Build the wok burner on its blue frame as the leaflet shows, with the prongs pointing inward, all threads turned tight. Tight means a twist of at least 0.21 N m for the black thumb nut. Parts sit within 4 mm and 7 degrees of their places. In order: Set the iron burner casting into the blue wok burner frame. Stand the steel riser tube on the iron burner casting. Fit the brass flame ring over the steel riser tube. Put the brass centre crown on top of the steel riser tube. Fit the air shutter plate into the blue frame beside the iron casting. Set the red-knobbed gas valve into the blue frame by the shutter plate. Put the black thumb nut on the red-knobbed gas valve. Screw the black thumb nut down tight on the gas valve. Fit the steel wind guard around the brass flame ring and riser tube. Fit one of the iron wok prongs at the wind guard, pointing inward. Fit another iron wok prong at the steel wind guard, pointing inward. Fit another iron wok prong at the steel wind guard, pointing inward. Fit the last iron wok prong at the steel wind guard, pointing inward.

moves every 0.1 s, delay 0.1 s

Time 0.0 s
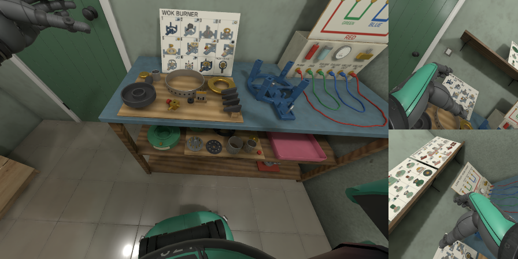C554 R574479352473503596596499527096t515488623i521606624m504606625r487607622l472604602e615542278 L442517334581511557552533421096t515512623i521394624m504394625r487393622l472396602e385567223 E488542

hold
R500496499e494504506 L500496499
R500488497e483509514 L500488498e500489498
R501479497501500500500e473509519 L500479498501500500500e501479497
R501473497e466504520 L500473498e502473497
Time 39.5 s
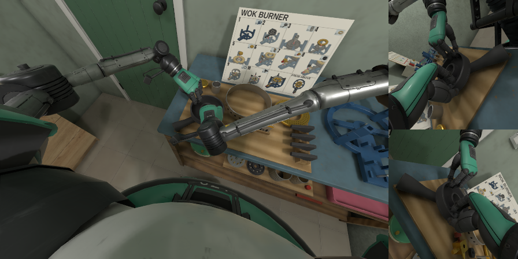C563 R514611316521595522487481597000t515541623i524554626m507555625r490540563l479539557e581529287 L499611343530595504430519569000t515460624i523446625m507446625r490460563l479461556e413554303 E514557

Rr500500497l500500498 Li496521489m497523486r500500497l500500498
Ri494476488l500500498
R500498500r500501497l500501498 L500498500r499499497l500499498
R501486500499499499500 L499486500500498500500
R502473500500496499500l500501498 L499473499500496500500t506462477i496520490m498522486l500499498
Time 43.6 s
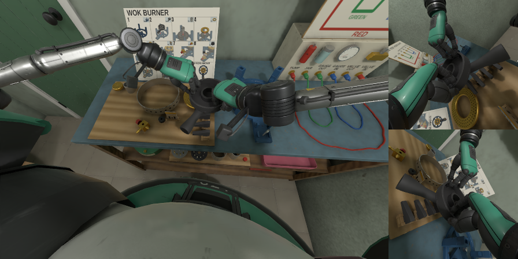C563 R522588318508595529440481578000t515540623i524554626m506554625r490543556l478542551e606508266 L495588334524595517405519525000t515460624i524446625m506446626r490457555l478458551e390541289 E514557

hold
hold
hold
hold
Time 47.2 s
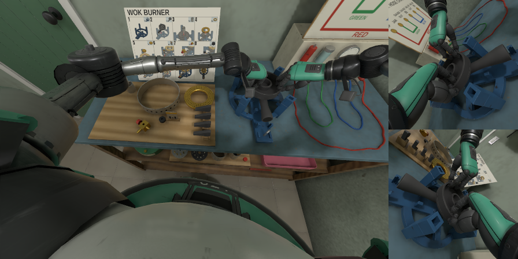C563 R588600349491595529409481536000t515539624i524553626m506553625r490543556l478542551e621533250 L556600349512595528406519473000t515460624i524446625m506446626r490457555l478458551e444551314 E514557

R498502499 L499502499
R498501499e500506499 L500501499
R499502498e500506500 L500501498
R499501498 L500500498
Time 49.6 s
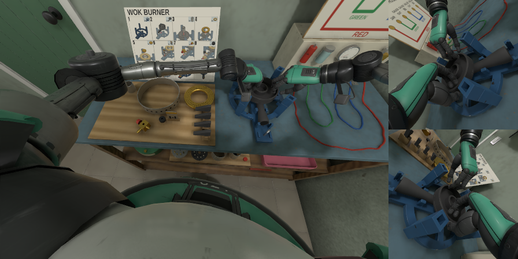C563 R588601349491595529408481535017t515531624i524563625m506563625r490540565l479539558e620536251 L554601350512595528406520472017t515469625i524438625m506438625r490460565l478460558e443553313 E514557

R501467475500503494500 L446488509502501500500t500515500i499485500m500485501
R501474464500504493500r500500501 L442493510502501500500t500514500i500486500m500487501l501501501
R501484456500505493500 L442497510m500492500
R502489453500505493500 L442500510501501501500
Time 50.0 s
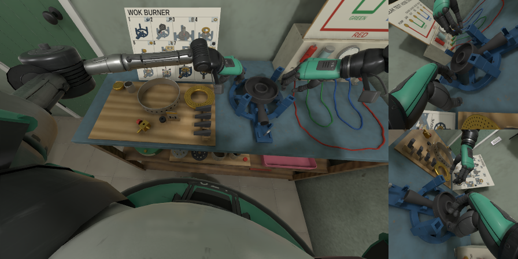C563 R589589338500595530409488540021t515529624i524565625m506564625r490540566l479539560e625528239 L533596353512594531406521475049t515485625i524421625m506421626r490460566l479461560e425548311 E514557

R502493457500505494500 L442502510501501502500
R501495466500504495500 L441502510501501502500e459485479
R500497478 L442502510501501502500e463484478
R500499490499501499500 L442503510501501503500e467487477
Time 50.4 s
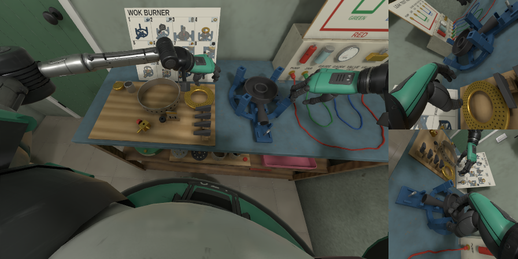C563 R590587322510595531411495545021t515529624i524565625m506564625r490540566l479539560e628527221 L509597357511594533405520476054t515487625i524419625m506419625r490460566l479461560e407544303 E514557

L443505510501501503500e470489476
L443505510501501503500
L443504511501501503500
L442505510500501504500
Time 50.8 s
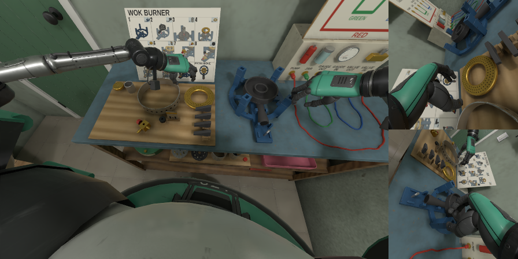C563 R590587321510595530411495546021t515529624i524565625m506564625r490540566l479539560e628528218 L485599361508594534404517478054t515487625i524419625m506419625r490460566l479461560e394539293 E514557

L442505509500501504500
L443506510500501504500
L443506510501501504500
L443506510501501505500
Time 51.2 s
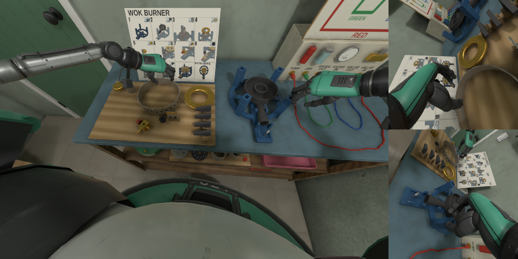C563 R590587321510595530411495546021t515529624i524565625m506564625r490540566l479539560e628528219 L462601366504594535403512479054t515487625i524419625m506419625r490460566l479461560e386537284 E514557

L443506509500501505500
L443506510500500505500
L443507510500500504500
L443507510500500504500
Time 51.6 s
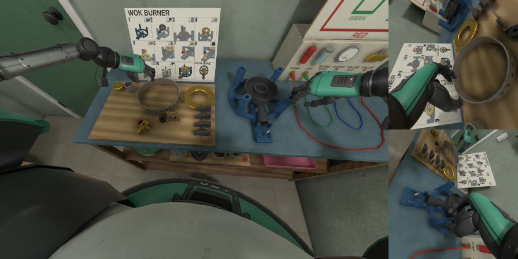C563 R590587321510595530411495546021t515529624i524565625m506564625r490540566l479539560e628528219 L438604370498593536402506479054t515487625i524419625m506419625r490460566l479461560e383535278 E514557

L447507509500501504500
L454505508501501504500
L468504505
L485502502
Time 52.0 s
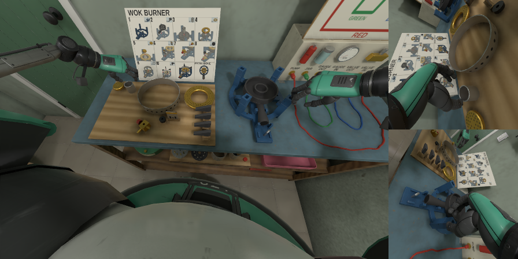C563 R590587321510595530411495546021t515529624i524565625m506564625r490540566l479539560e628528219 L418607373494593536402501481054t515487625i524419625m506419625r490460566l479461560e382535276 E514557

hold
L501499500
hold
hold
